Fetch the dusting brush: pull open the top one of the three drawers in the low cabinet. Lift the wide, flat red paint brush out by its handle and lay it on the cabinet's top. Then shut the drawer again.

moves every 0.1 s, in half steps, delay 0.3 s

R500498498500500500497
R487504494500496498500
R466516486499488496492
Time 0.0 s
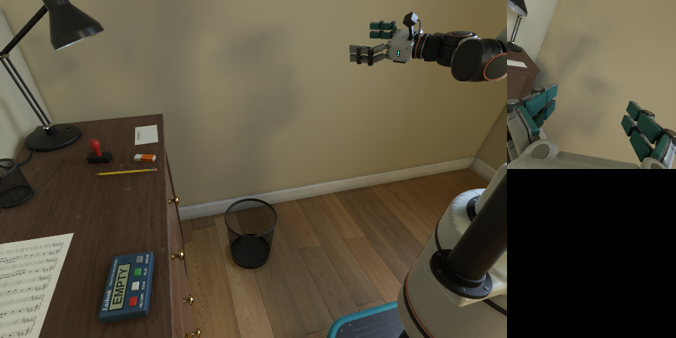C537 R582550486425509566560466572120e633459375

R441532479497478493500
R418546471497472491495
R405552463498468489500
R400556454498464487495
R399560450500462488500
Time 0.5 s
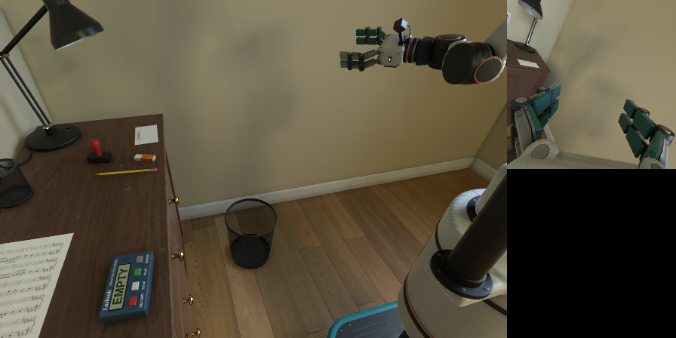C537 R572556483419513557550465579110e632460379

R401560448500462488495
R402560446500464488500
R404560443500464488496
R407562441502464488500
R409562437504464489495
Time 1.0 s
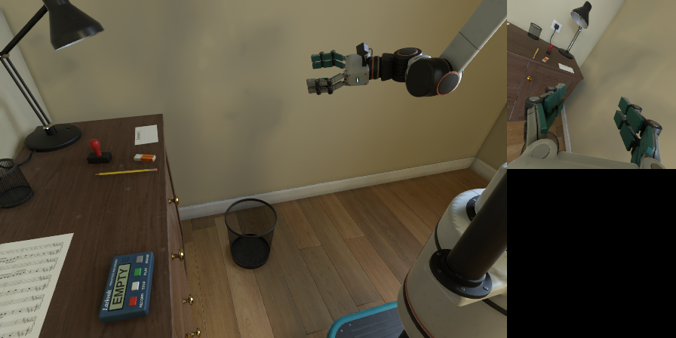C537 R544573471407522528518461590097e622467395

R412564436504464489500
R414564434504464489495
R417564431504464489500
R419564429506464489496
R421564427506464489500
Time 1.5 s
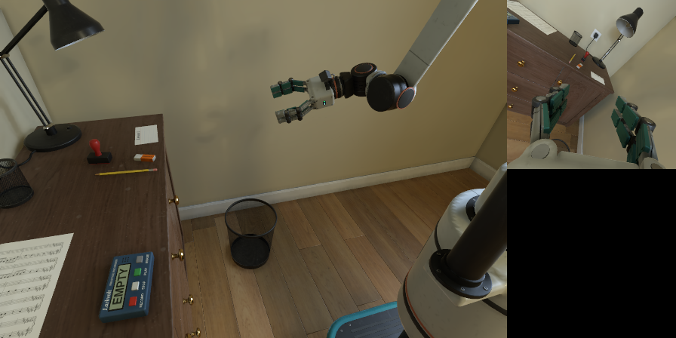C537 R516593452406533494480458589083e602480408

R424564426506464491495
R426566424508464491500
R428566422508466491495
R431566421508466491500
R433568419509464494496
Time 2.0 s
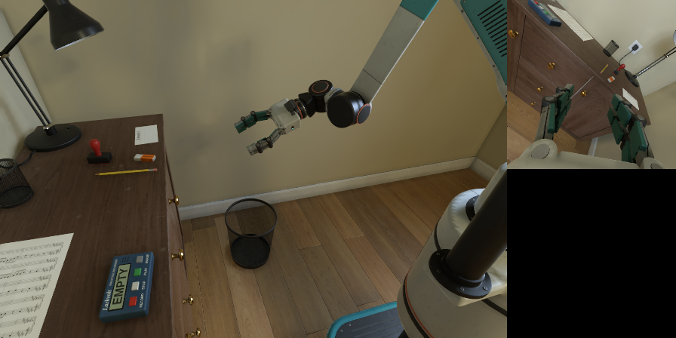C537 R495610435415542469451457576074e587490410

R437568418509464494500
R440568416509466494495
R442570415509466494500
R444570415511464496497
R449566418511466496500
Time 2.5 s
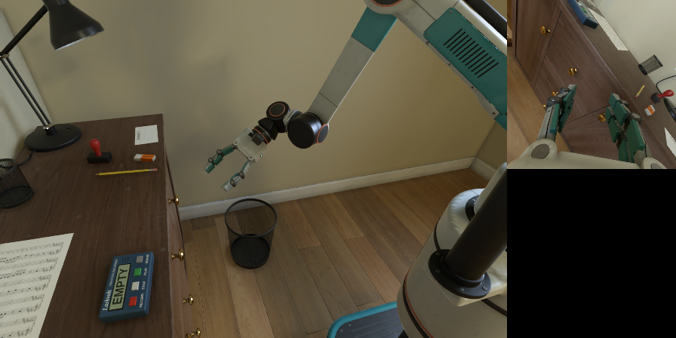C537 R474631410434551445425456549059e564509406

R457562423509468495500
R466550437507474497500
R477536455506482499500
R488518476504490501500
R496504489502496500497
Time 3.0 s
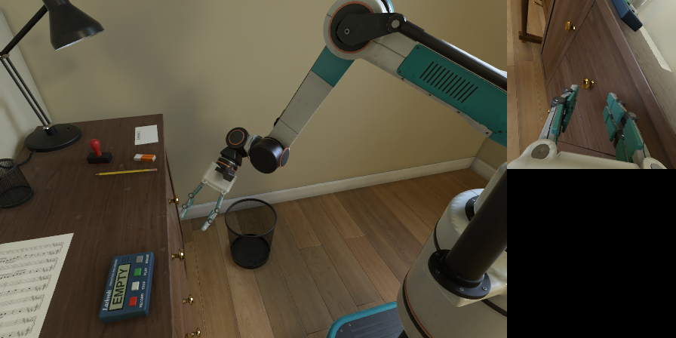C537 R461649391454558433413457522056e551523399

R502496498500500500500
hold
R502496500
hold
hold
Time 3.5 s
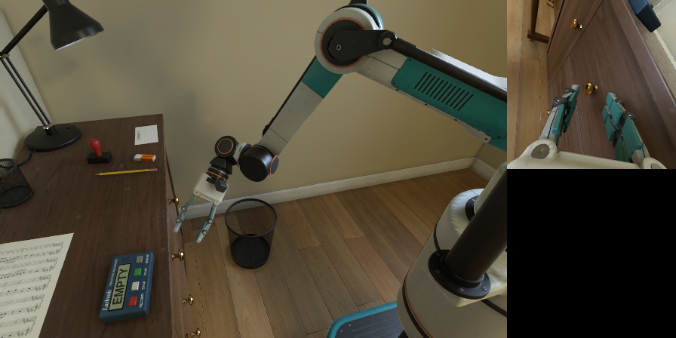C537 R459653386459560431411456515053e547529396

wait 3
R502494500
hold
hold
R501498496500500500485
R493506481
R486516463500500500479
R487522457
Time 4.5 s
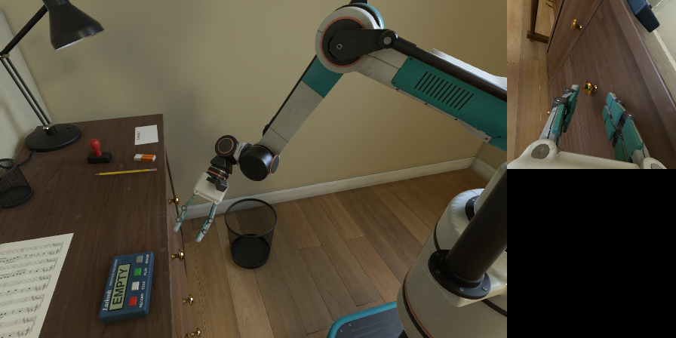C537 R459652386459560432411456515053e547529396

R494524462
R501522472
R504518478
R504508489
hold
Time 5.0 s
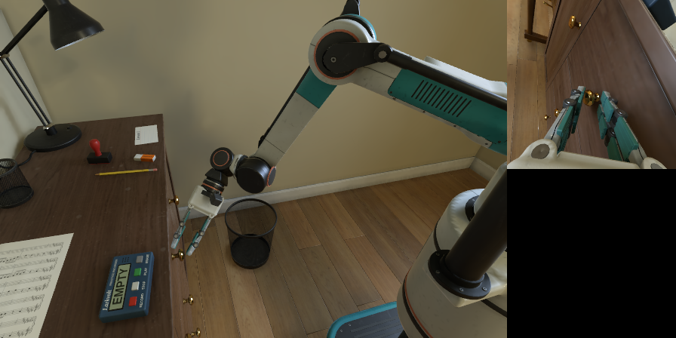C537 R456659377459560431411457515032e543534391

R502498498
R502498498502500500468
hold
hold
hold
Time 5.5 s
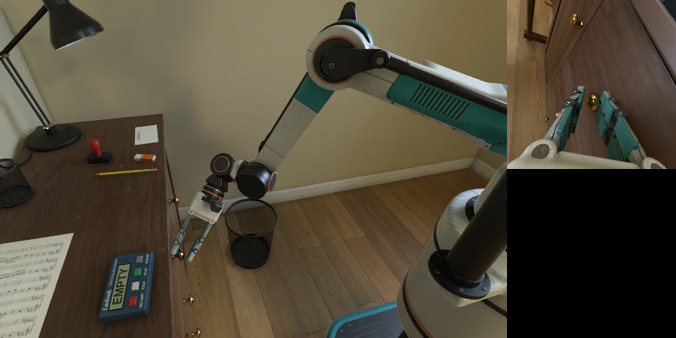C537 R456661375459560432411457515032e543535391

hold
hold
hold
hold
R530498503
R555498512
